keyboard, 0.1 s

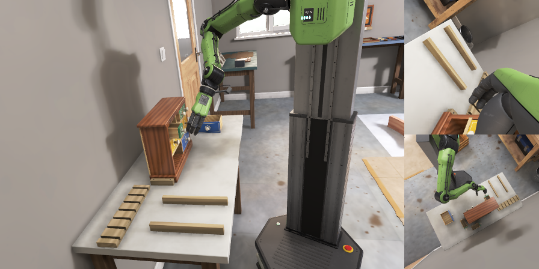R -71 440 1023, -41 89 20, -22 11 -97, 64, tips 15 7 125, 21 86 125, 4 86 125, -13 86 122. Base. Camera 663, -5 42 91, 99 11 0

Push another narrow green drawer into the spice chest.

> a7 x1
